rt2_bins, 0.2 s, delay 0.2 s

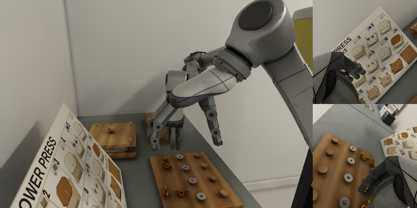R 493 -68 80, 1 0 -100, 18 98 1, 28, tips 15 28 134, 26 72 136, 7 73 136, -11 43 72. L 520 218 257, 0 0 -100, -100 0 0, 104, tips 9 10 133, 25 -112 135, 6 -113 135, -11 -113 131. Base. Camera 599 571 454, -5 -94 -33, -100 5 2

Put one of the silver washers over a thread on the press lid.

0 127 129 127 128 127 129 186 128 128 128 128 128 128 128 128 128 128 128 128 128 128 128 128 128 128 0 128 128 128 128 128 128 128 128 128 128 128 128 128 128 128
